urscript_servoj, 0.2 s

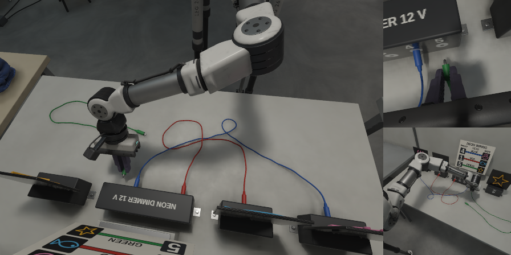R joints -12 98 107 92 -69 -70 91, 804 -288 50, 45 1 -89, 3 -100 0, 11. Torso joints 632. Base. Camera 930 -28 626, -45 -12 -89, -15 99 -5
servoj([-0.2052, 1.7120, 1.8745, 1.6093, -1.2100, -1.2150, 1.5892])
rq_move(229)
set_torso([0.632])
set_base([0.000, 0.000, 0.0000])

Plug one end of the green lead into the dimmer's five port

servoj([-0.1992, 1.7062, 1.8729, 1.5814, -1.2141, -1.2103, 1.6107])
rq_move(254)
set_base([0.000, 0.000, 0.0001])
